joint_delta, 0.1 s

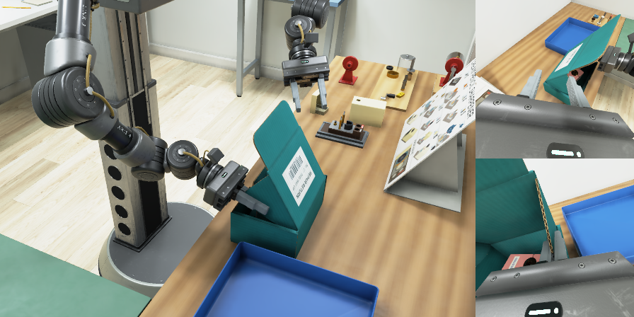R joints 34 47 -101 87 59 -29 -116, 567 -364 122, 97 0 -26, -1 -100 -3, 2. L joints 89 4 -134 94 10 -30 -86, 567 -112 252, 47 -71 -52, -87 -46 -16, 50. Torso joints 930. Base. Camera 844 -1041 752, -37 73 -57, 89 46 2

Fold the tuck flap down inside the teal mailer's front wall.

R501499499499494501500498 L492496570425437627458500 B500500500
